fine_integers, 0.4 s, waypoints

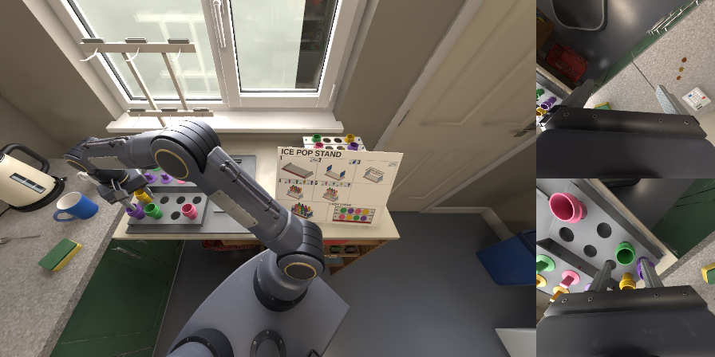R 552 39 151, 0 0 -100, -1 100 0, 52. L 343 465 321, 0 0 -100, 0 100 0, 110. Base. Head -45 53. Camera 26 -50 688, 43 -43 -79, -70 -71 0
55162,3863,15131,-98,31415,-29,5227,34282,46488,32145,-1,-31396,18,11000,0,0,0,-7802,9181

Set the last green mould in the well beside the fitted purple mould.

55059,3824,9627,-128,31398,31,5227,34278,46467,32156,-1,-31407,0,11000,11,14,1,-7784,9179
